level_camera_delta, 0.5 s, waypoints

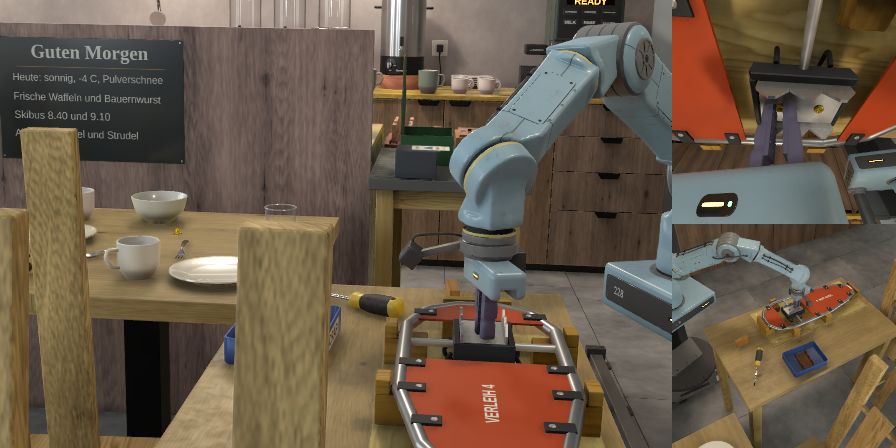R 186 370 1136, -1 100 0, -18 0 98, 8. Base. Camera 445, 0 21 98, 100 -2 0

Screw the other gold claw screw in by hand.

R503501497499624500492 B500501500
